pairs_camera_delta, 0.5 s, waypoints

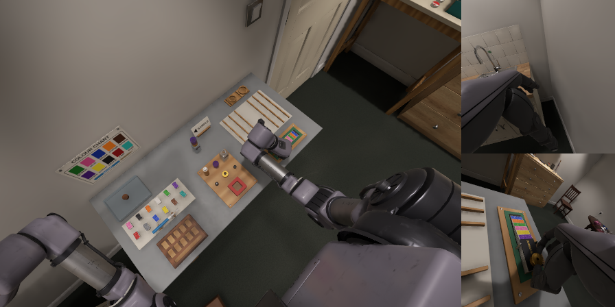R 213 -11 923, 0 35 94, 100 2 -1, 10, tips 14 28 108, 22 61 109, 5 45 62, -12 42 56, -28 40 51. L -526 281 483, -38 16 91, 61 -70 38, 96, tips 15 12 123, 26 -105 124, 5 -106 125, -16 -106 122, -40 -102 103. Base. Camera 887, 0 -36 -93

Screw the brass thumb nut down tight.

R: position x=+1 y=-2 z=+1 rotation rx=-1.3 ry=-1.3 rz=-3.6 grip=+2 thumb thumb_x=+0 thumb_y=-1 thumb_z=+0 index index_x=+0 index_y=+1 index_z=+0 middle middle_x=+0 middle_y=+0 middle_z=+0 ring ring_x=+0 ring_y=+0 ring_z=+0 little little_x=+0 little_y=+0 little_z=+0 | L: position x=+0 y=+0 z=+0 | base forward=+0 left=+0 turn_left=+0.0
